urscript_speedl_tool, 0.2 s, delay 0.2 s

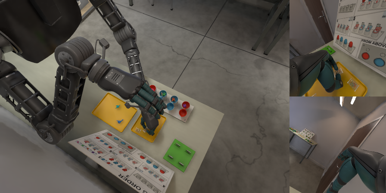R -31 474 220, 43 87 -26, 74 -50 -46, 96, tips 15 -12 123, 21 106 124, 4 106 125, -13 107 122. L -60 962 287, -23 96 -18, -62 0 78, 5, tips 17 -31 106, 18 -59 108, 7 -44 68, -10 -41 61. Base. Camera 995, -6 89 45, 100 7 0

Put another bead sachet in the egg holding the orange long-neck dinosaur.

speedl(in_tool([0.000, 0.000, 0.000, 0.00, 0.00, 0.00]), a=5) # right
rq_move(0) # right
set_thumb([0.000, 0.000, 0.000]) # right
set_index([0.000, 0.000, 0.000]) # right
set_middle([0.000, 0.000, 0.000]) # right
set_ring([0.000, 0.000, 0.000]) # right
speedl(in_tool([-0.187, 0.023, -0.162, 0.10, 0.61, -0.18]), a=5) # left
rq_move(246) # left
set_thumb([0.000, 0.000, 0.000]) # left
set_index([0.000, 0.000, 0.000]) # left
set_middle([0.000, 0.000, 0.000]) # left
set_ring([0.000, 0.000, 0.000]) # left
set_base([0.000, 0.000, 0.00])
